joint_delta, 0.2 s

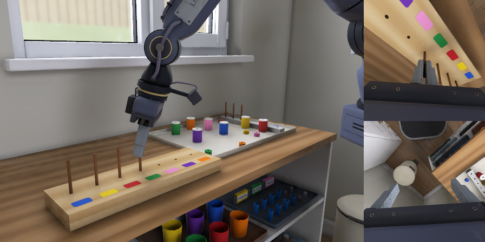R joints -45 27 -9 101 -13 64 43, 377 -10 292, 0 0 -100, 0 100 0, 110. L joints 95 31 9 92 -9 23 0, 87 711 80, 4 25 -97, -99 15 0, 5. Torso joints 541. Base. Camera -527 665 289, 97 -8 -23, -8 -100 0

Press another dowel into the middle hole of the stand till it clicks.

R499500500499500501500500 L496515496496498490502496 B500500500
